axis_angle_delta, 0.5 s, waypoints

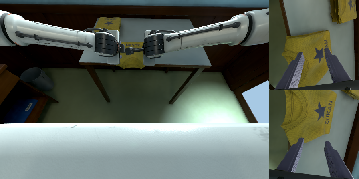R 594 -65 883, 74 -1 -67, 67 -2 74, 50. L 599 83 884, 74 -3 -68, 67 -2 74, 50. Base. Head 0 60. Camera 135 0 1256, 50 0 -87, 0 -100 0

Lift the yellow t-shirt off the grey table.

right position: -2.8 0.8 -1.5; rotation: 0.09 -0.98 0.19 11.7; gripper: 5.4
left position: -2.8 -0.2 -1.7; rotation: -0.18 -0.97 -0.16 12.0; gripper: 5.4
base: 0.0 0.0 0.0
